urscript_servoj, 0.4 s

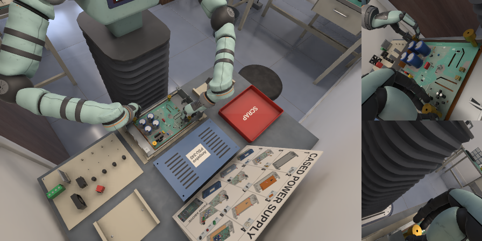R joints 25 54 -40 104 118 -91 -53, 328 -212 50, 0 0 -100, -44 90 0, 20, tips 12 23 105, 18 55 105, 3 55 105. L joints 61 17 -63 58 117 -76 -51, 467 -27 50, 1 1 -100, 34 94 1, 17, tips 14 -24 105, 18 -54 105, 3 -52 104. Torso joints 322. Base. Camera 699 -352 731, -31 37 -88, 65 75 8
servoj([0.4397, 0.9449, -0.7062, 1.8185, 2.0680, -1.5922, -0.9278]) # right
rq_move(192) # right
set_thumb([0.012, 0.023, 0.105]) # right
set_index([0.018, 0.055, 0.105]) # right
set_middle([0.003, 0.055, 0.105]) # right
servoj([1.0690, 0.3043, -1.1038, 1.0083, 2.0411, -1.3188, -0.8873]) # left
rq_move(202) # left
set_thumb([0.014, -0.024, 0.105]) # left
set_index([0.018, -0.054, 0.105]) # left
set_middle([0.003, -0.052, 0.104]) # left
set_torso([0.322])
set_base([0.000, 0.000, 0.0000])

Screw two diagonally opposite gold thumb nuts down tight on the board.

servoj([0.7196, 0.8238, -0.9640, 1.6668, 2.3345, -2.1519, -1.2927]) # right
rq_move(193) # right
set_thumb([0.012, 0.023, 0.104]) # right
set_index([0.018, 0.056, 0.105]) # right
set_middle([0.003, 0.056, 0.105]) # right
servoj([0.9568, 0.4653, -1.1868, 1.4815, 1.1581, -0.9419, 0.4146]) # left
rq_move(196) # left
set_thumb([0.013, -0.024, 0.105]) # left
set_middle([0.003, -0.055, 0.105]) # left
set_base([0.000, 0.000, 0.0001])
